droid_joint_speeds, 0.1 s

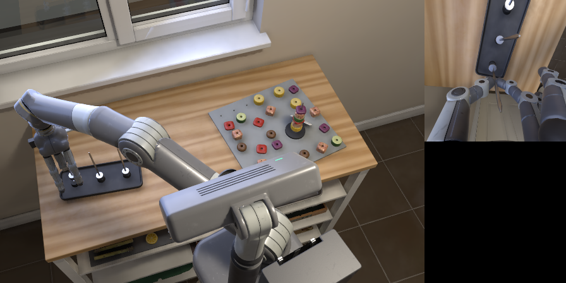R joints -31 59 4 49 -27 90 -168, 659 399 1004, -8 1 -100, -99 10 8, 0, tips 0 -13 175, 30 97 176, 0 10 177, -30 103 174. Torso joints 815. Base. Camera -228 314 2266, 48 -26 -84, -48 -88 0

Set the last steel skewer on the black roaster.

[0.00, -0.01, 0.01, 0.03, 0.01, -0.04, 0.00, 1.00, 0.000, 0.000, 0.000, 0.000, 0.000, 0.000, 0.000, 0.000, 0.000, 0.000, 0.000, 0.000, 0.000, 0.000, 0.000, 0.00]
